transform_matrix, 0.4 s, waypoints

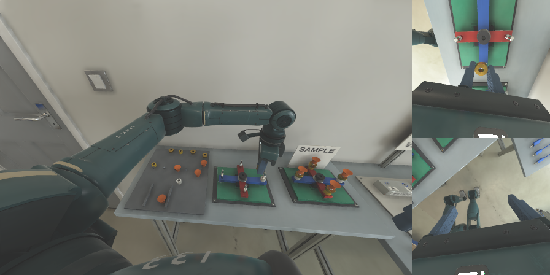R 331 -280 258, 0 0 -100, 0 -100 0, 110. L 487 -3 121, -1 0 -100, 99 10 -1, 26. Base. Camera 108 36 505, 72 33 -61, 42 -91 0
right matrix: 1.000 -0.002 0.000 0.331 -0.002 -1.000 -0.001 -0.280 0.000 0.001 -1.000 0.258; gripper: 0.110
left matrix: -0.105 0.994 -0.009 0.487 0.995 0.105 0.001 -0.003 0.002 -0.008 -1.000 0.121; gripper: 0.026
base: 0.000 0.000 0.000

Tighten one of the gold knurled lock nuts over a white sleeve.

right matrix: 1.000 -0.002 0.000 0.331 -0.002 -1.000 0.000 -0.279 0.000 0.000 -1.000 0.258
left matrix: -0.203 0.979 0.005 0.502 0.979 0.203 -0.003 -0.028 -0.004 0.004 -1.000 0.107; gripper: 0.000
